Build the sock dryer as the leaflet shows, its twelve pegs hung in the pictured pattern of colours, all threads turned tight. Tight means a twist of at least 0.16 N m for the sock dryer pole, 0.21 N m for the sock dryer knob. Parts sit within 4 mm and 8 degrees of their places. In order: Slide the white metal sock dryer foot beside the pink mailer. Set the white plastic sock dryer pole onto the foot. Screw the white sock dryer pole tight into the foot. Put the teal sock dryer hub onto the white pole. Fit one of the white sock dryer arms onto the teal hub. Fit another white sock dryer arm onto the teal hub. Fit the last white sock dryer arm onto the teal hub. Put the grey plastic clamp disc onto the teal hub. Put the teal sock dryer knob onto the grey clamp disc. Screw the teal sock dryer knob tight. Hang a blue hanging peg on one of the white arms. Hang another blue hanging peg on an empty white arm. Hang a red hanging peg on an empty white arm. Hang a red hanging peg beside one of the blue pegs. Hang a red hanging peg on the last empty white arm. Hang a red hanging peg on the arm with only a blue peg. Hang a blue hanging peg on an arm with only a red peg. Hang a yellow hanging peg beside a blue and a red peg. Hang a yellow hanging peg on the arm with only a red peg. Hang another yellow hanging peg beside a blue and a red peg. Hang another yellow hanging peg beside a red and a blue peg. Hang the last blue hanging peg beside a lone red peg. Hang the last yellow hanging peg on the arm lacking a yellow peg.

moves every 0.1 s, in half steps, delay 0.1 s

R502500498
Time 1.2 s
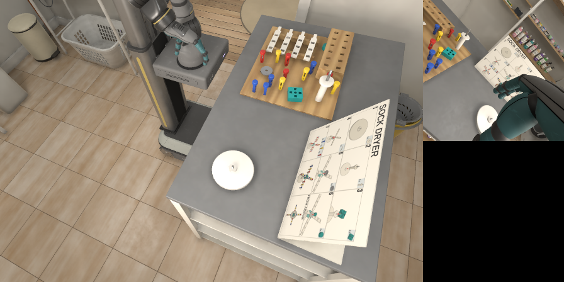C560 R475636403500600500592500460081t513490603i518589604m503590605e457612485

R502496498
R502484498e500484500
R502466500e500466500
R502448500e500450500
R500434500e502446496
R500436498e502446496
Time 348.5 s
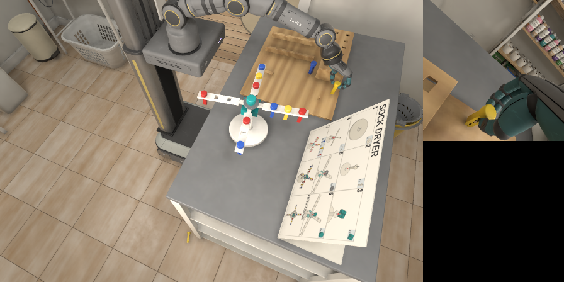C560 R608700424500600500581500442017t512525604i517556605m504554605e514631461

hold
hold
Rt501507499
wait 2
R494474495
R487450491
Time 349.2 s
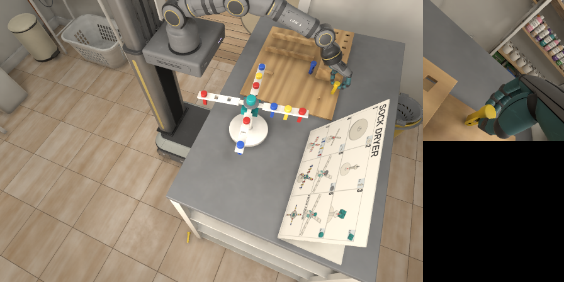C560 R608700424500600500581500442017t513525604i518555605m504554605e513631461

R462424474500502500500
R438416458
R419412444e434414474
R411410437500502502500t501508498i500494498m500498499e426420473
R409410437500504502500t501509497i500493498
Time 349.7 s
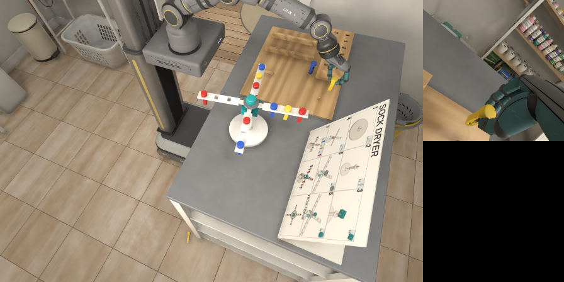C560 R598685417500600500581500441017t513525604i518555605m504554605e506619459

R409410437
R409412437t501510497i500492498m500497499
R409412437502502500500
R408412435502504500500
R406414435
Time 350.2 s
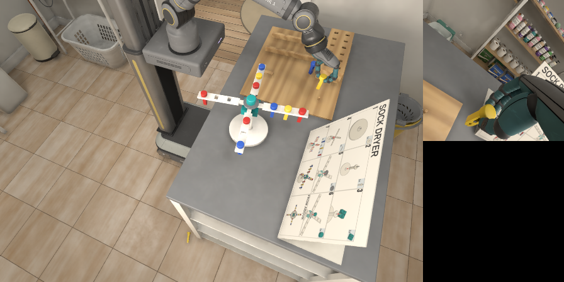C560 R579667404500600500579500439016t513525604i518555605m504553605e491605455

R404422435
R400432430500504502500t501506499i499494499m500499500
R394446428
R391458423500504500500
R387474421502504500500t502507498
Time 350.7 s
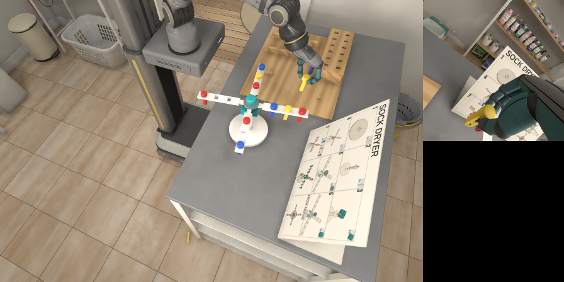C560 R559652390500600500578500437017t513524604i518555606m504553605e478598454

R385486419
R387500421500504502500
R385508421500504500500
R385514421500504500500
R385514419500504500500
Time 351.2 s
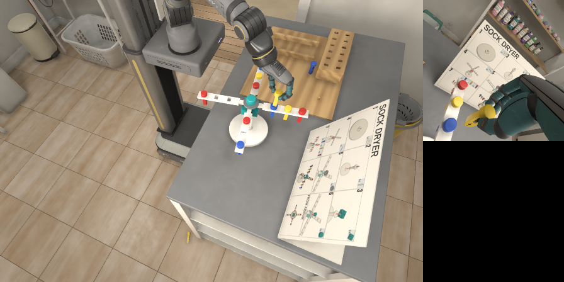C560 R535650373500600501576501435017t513525604i518555606m504553605e469597452

R387514421500504502500t501508498
R395516426500504502500i499493498m500498499
R415524442t501510497
R442528458500502500500i499492497
R470524479
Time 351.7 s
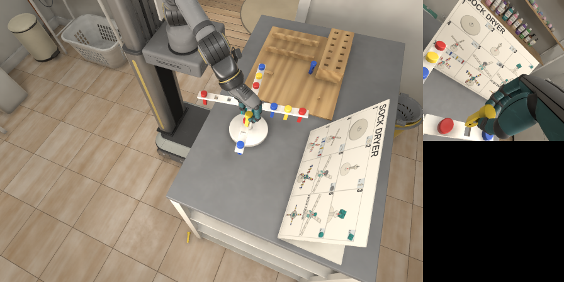C560 R514654358499600501575501434016t513525604i518555606m504553605e462600445

hold
R498504498
hold
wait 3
R504500500t500509498i500492498
hold
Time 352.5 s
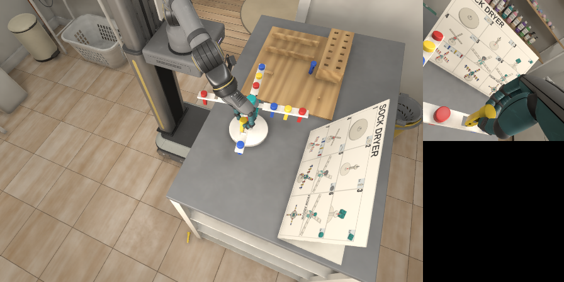C560 R511656356499600501575501433016t513525604i517555605m504553605e460602443

hold
hold
hold
R500498500500514500500
R500498500500530500500
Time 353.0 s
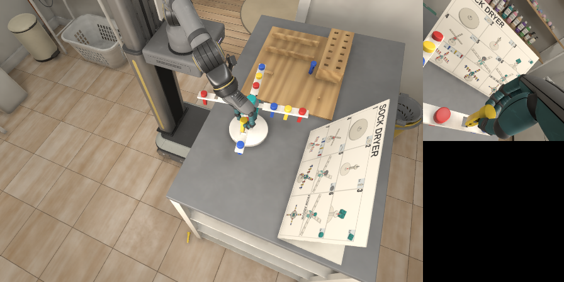C560 R512657356499600501575501433016t513525604i518555605m504553605e461602443

R502498500500542500500
R502500502498546500500
R502500500498546500500
R502500500498546500500
R502498500498546500500
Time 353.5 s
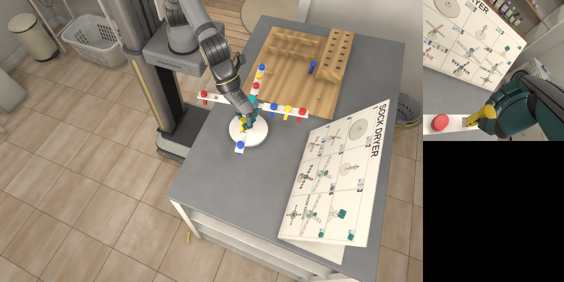C560 R512657357500600500555501416016t513525604i518555605m504553605e464599448

R502498500498548500500
R502498500498548500500
R502498500498548498500
R502498500498546498500
R502498498498546500500
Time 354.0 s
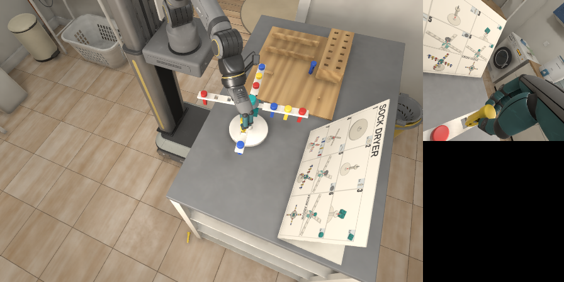C560 R512656357500600500524500403016t513525604i518555605m504553605e471597452

R502498498498546500500
R502500498500546500500
R502500500498546500500e524512496
R500500500498548500500
R502500500498548500500
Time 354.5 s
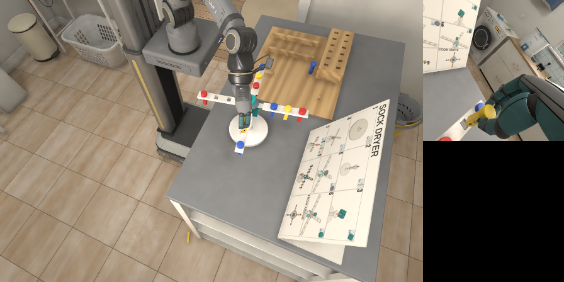C560 R512656356501600499491499400016t513525604i518555605m504553605e477599453

R502498500500548498500
R502498500500546498500
R502500500500544498500
R500500500498530500500
hold
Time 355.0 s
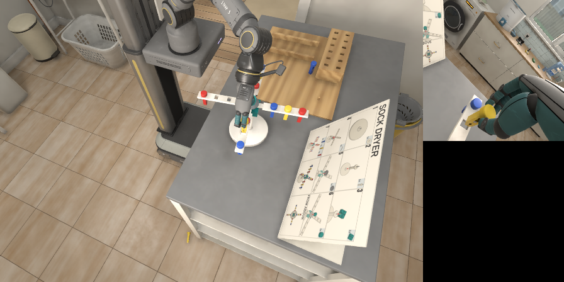C560 R512656356501600498459499409016t513525604i518555605m504553605e482603451

R500498500500506500500
R500500500500502500500
hold
hold
hold
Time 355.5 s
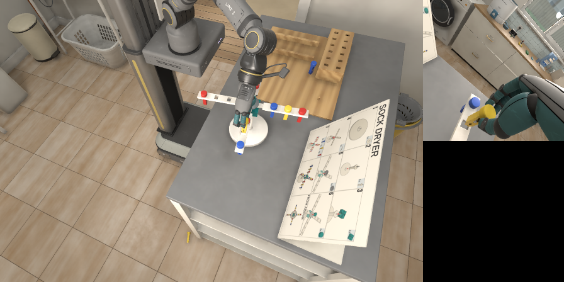C560 R512656356501600497452498412016t513525604i518555605m504553605e484604450

hold
hold
hold
R500500498
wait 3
R498506502502498500500
R498514502502496500500
R498524502502496500500
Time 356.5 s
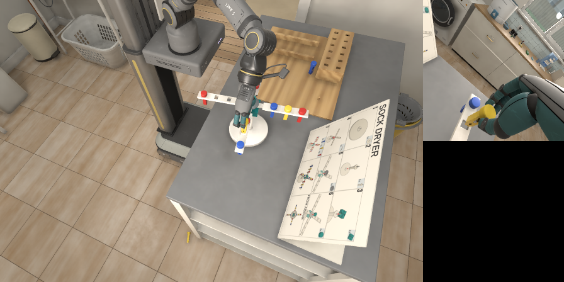C560 R512657356501600498452499412016t513525604i518555605m504553605e484604450

R500532500
R500542500
R500554500t501508498i500494498m500499500
R500558500t500503499i500498499
R500556500t500499500i500501500m500501500
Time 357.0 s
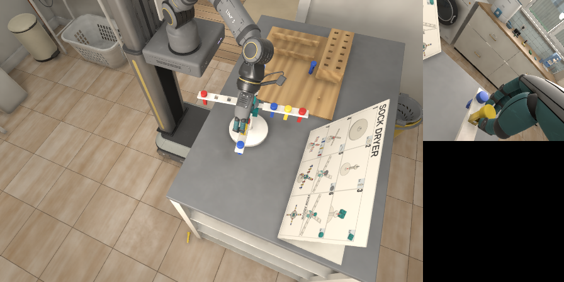C560 R512665356501600498454499411016t513525604i518555605m503553605e484604450

R500538500t500498500i500501500m500501500
R500520500t500498500i500502500m500502500
Rt500498500i500502500m500503500
Rt500497500i500503500m500504500
R500500500m500504500
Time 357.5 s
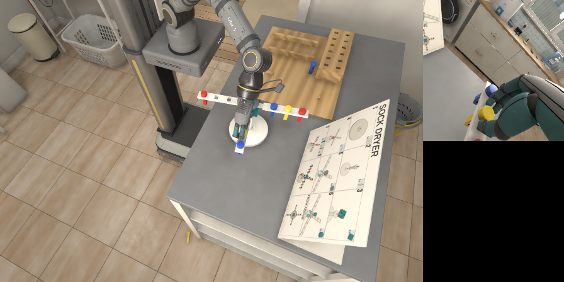C560 R512671356501600498454499411022t512522604i518557605m503556605e485606449

hold
Rm500502500
hold
R500486500t500496500i500503500m500504500
R502462500
R516448520500496500500
